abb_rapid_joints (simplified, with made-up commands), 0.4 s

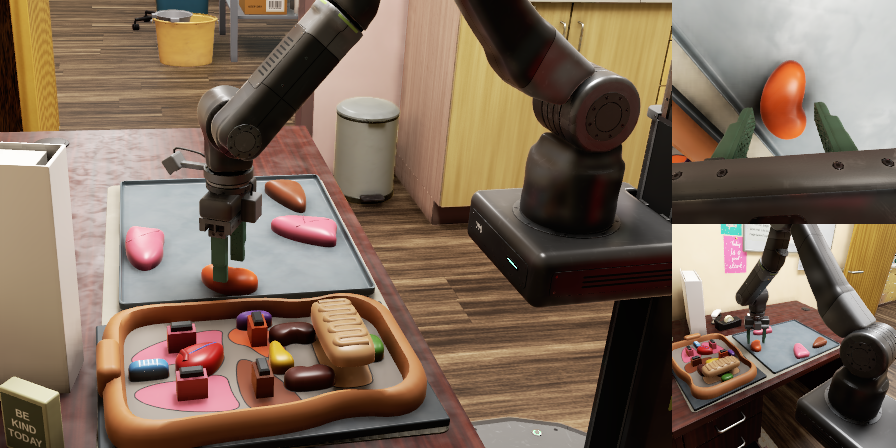R joints -4 54 84 0 42 33, 586 -27 796, 0 0 -100, -48 -88 0, 60. Torso joints 451. Camera 750 1120 1401, -25 -87 -42, -97 25 5
MoveAbsJ [-4.2,54.3,84.0,0.1,41.9,32.9], v10, fine, tool0;
g_MoveTo 59.9;
Set_torso [450.6];

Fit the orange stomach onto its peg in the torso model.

MoveAbsJ [-4.2,56.7,83.8,0.1,39.6,32.9], v60, fine, tool0;
